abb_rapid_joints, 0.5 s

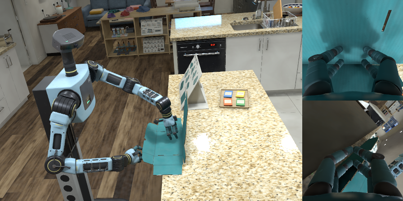R joints -22 25 -11 107 90 -44 -130, 383 -88 919, 44 83 -35, -52 55 65, 0, tips 18 -5 131, 19 8 130, -19 7 130, -19 -6 130. L joints 56 12 -68 67 46 -81 -41, 565 56 936, 20 0 -98, 1 100 0, 43, tips 18 30 131, 19 -29 130, -19 -30 131, -19 30 131. Torso joints 830. Base. Camera 649 -1441 1969, -12 88 -46, 99 8 -10
T_ROB_R: MoveAbsJ [-21.9,25.2,-11.2,106.9,89.7,-44.1,-129.8], vmax, fine, tool0;
T_ROB_R: g_MoveTo 0.0;
T_ROB_R: Set_thumb [18.4,-5.2,130.6];
T_ROB_R: Set_index [18.6,7.9,130.4];
T_ROB_R: Set_middle [-18.6,6.9,130.2];
T_ROB_R: Set_ring [-18.6,-6.3,130.2];
T_ROB_L: MoveAbsJ [56.5,12.5,-68.4,67.1,46.1,-80.6,-41.0], vmax, fine, tool0;
T_ROB_L: g_MoveTo 43.5;
T_ROB_L: Set_thumb [18.3,30.3,130.5];
T_ROB_L: Set_index [18.6,-29.4,130.2];
T_ROB_L: Set_middle [-18.6,-29.7,130.9];
T_ROB_L: Set_ring [-18.6,30.1,130.8];
Set_torso [830.3];
Set_base [0.0,0.0,0.0];

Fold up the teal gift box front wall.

T_ROB_R: MoveAbsJ [-8.4,25.1,-11.1,95.2,107.2,-61.9,-108.0], vmax, fine, tool0;
T_ROB_R: Set_thumb [18.4,-3.1,129.9];
T_ROB_R: Set_index [18.6,4.0,129.0];
T_ROB_R: Set_middle [-18.6,3.5,128.8];
T_ROB_R: Set_ring [-18.6,-3.3,128.8];
T_ROB_L: MoveAbsJ [55.6,12.7,-68.8,66.6,45.6,-78.9,-41.5], vmax, fine, tool0;
T_ROB_L: g_MoveTo 44.4;
T_ROB_L: Set_thumb [18.9,29.7,132.1];
T_ROB_L: Set_index [18.6,-31.3,132.5];
T_ROB_L: Set_middle [-18.6,-30.1,130.9];
T_ROB_L: Set_ring [-18.6,30.1,131.4];
Set_base [0.0,-0.1,0.0];
